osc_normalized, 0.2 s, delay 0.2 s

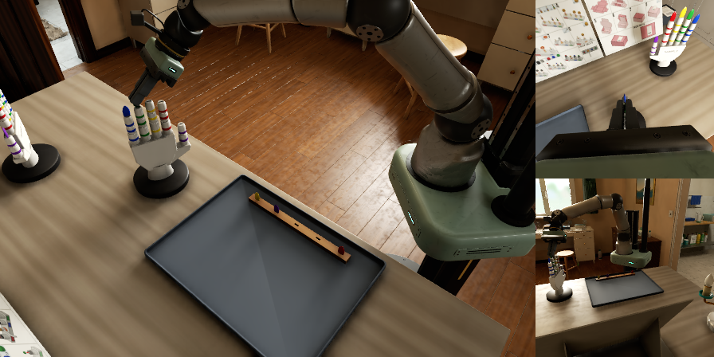R 750 -65 254, 65 27 -71, 39 -92 0, 3. Base. Camera 531 684 743, -6 -70 -71, -100 8 1

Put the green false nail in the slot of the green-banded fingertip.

[0.001, 0.000, 0.006, 0.000, 0.000, 0.000, 1.00, 0.000, 0.000, 0.000]
